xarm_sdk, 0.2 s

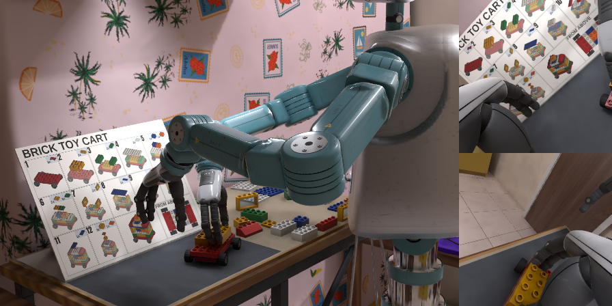R 406 194 69, -19 -2 -98, -8 100 0, 57, tips 16 11 125, 24 84 125, 7 83 125. L 461 360 143, 0 1 -100, -94 34 0, 80, tips 16 1 124, 24 -95 126, 7 -95 125. Base. Camera -130 1506 585, 35 -91 -23, -93 -36 -2
right.set_servo_cartesian([406.2, 194.1, 68.6, -180.0, -11.1, -175.5])
right.set_gripper_position(506)
right.move_thumb(15.8, 11.3, 124.6)
right.move_index(24.0, 83.6, 125.3)
right.move_middle(7.0, 83.2, 125.0)
left.set_servo_cartesian([461.3, 359.8, 142.7, 179.8, 0.3, -109.9])
left.set_gripper_position(711)
left.move_thumb(15.6, 0.6, 124.5)
left.move_index(24.3, -94.8, 125.8)
left.move_middle(7.0, -94.5, 125.5)
base.move(0.0, 0.0, 0.0)

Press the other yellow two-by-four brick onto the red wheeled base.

right.set_servo_cartesian([407.3, 194.6, 65.0, -180.0, -11.0, -175.6])
right.set_gripper_position(376)
right.move_thumb(19.1, 50.4, 114.5)
right.move_index(22.4, 63.9, 122.6)
right.move_middle(6.1, 62.4, 120.0)
left.set_servo_cartesian([461.2, 359.8, 142.8, 179.8, 0.3, -110.0])
left.move_thumb(15.6, 0.5, 124.5)
left.move_index(24.2, -95.4, 125.8)
left.move_middle(6.9, -95.2, 125.4)
base.move(-0.1, -0.1, 0.0)
